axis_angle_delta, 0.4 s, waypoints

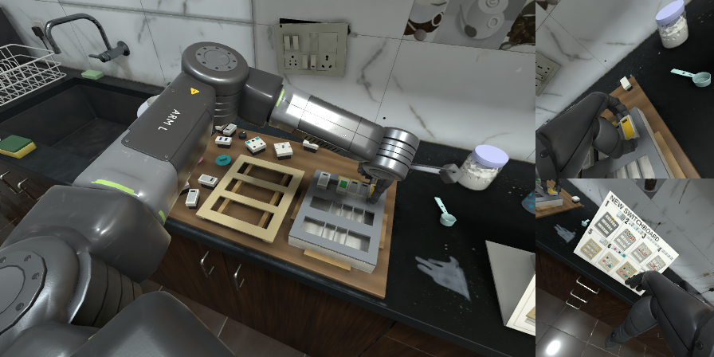R 306 -465 225, 0 0 -100, 97 24 0, 96, tips 15 -12 123, 21 106 124, 4 106 125, -13 107 122, -28 104 102. L 551 108 71, 1 0 -100, -96 -26 -1, 42, tips 15 -17 124, 23 -74 126, 6 -74 125, -10 -43 56, -22 -42 51. Base. Head 38 44. Camera 67 48 544, 54 44 -71, 61 -79 -2

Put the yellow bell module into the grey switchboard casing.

right position: 0.0 0.0 0.0; rotation: 0.07 1.00 -0.06 0.1; thumb: 0.0 0.0 0.0; index: 0.0 0.0 0.0; middle: 0.0 0.0 0.0; ring: 0.0 0.0 0.0; little: 0.0 0.0 0.0
left position: -0.2 0.1 -1.6; rotation: 0.26 0.96 0.03 0.5; gripper: 2.7; thumb: 0.2 -3.4 -1.0; index: -0.1 1.7 -0.4; middle: 0.0 1.6 -0.5; ring: 0.0 0.0 0.0; little: 0.0 0.0 0.0
base: 0.0 0.0 0.0
head: -0.1 0.0
